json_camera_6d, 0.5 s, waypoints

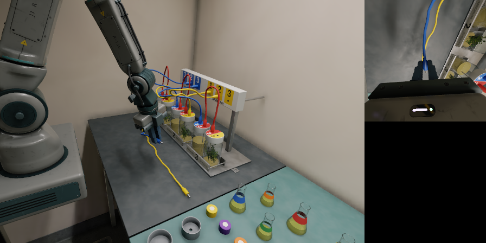R -95 62 731, 13 82 56, 61 -51 60, 12. Base. Camera 495, 6 -90 -43
{"arm": {"position": [-0.095, 0.062, 0.731], "rotation": [-0.781, -0.267, 0.564, 0.611, -0.511, 0.605], "gripper": 0.012}, "base": [0.000, 0.000, 0.000]}

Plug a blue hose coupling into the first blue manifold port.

{"arm": {"position": [-0.162, -0.113, 0.731], "rotation": [-0.952, -0.120, 0.280, 0.297, -0.571, 0.765], "gripper": 0.000}, "base": [0.000, 0.000, 0.000]}
